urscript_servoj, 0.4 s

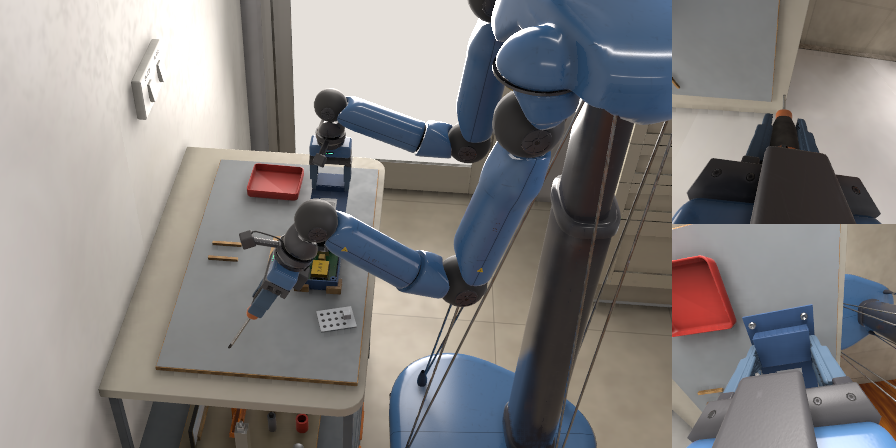R joints 9 -3 111 0 -108 86, 406 -267 103, 0 0 -100, -100 8 0, 67. L joints 6 6 123 0 -100 167, 529 261 248, 48 5 -88, 10 99 11, 33. Torso joints 766. Base. Camera 376 1392 1468, 1 -74 -67, -100 -1 0
servoj([0.1585, -0.0565, 1.9338, 0.0035, -1.8794, 1.4972]) # right
rq_move(72) # right
servoj([0.1026, 0.1021, 2.1487, 0.0011, -1.7494, 2.9069]) # left
rq_move(167) # left
set_torso([0.766])
set_base([0.000, 0.000, 0.0000])

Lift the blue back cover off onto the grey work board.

servoj([0.4160, -0.0087, 1.8768, -0.0036, -1.8687, 1.2375]) # right
rq_move(99) # right
servoj([0.1022, 0.1018, 2.1497, 0.0004, -1.7496, 2.9070]) # left
rq_move(255) # left
set_base([0.000, 0.000, -0.0001])
